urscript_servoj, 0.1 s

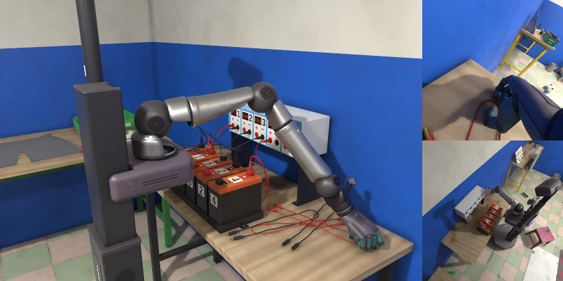R joints 15 83 -28 67 -26 4 99, 602 -382 816, 23 4 -97, 16 -99 -1, 14, tips 17 26 106, 17 67 108, 6 43 74, -10 40 66, -21 40 59. Torso joints 828. Base. Camera -309 -933 1502, 49 81 -32, 85 -53 -2
servoj([0.2686, 1.4566, -0.4802, 1.1651, -0.4526, 0.0751, 1.7236])
rq_move(218)
set_thumb([0.017, 0.026, 0.106])
set_index([0.017, 0.067, 0.108])
set_middle([0.006, 0.043, 0.074])
set_ring([-0.010, 0.040, 0.066])
set_little([-0.021, 0.040, 0.059])
set_torso([0.828])
set_base([0.000, 0.000, 0.0000])

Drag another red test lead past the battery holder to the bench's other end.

servoj([0.2663, 1.4706, -0.4861, 1.1539, -0.4473, 0.0727, 1.7285])
set_middle([0.006, 0.043, 0.073])
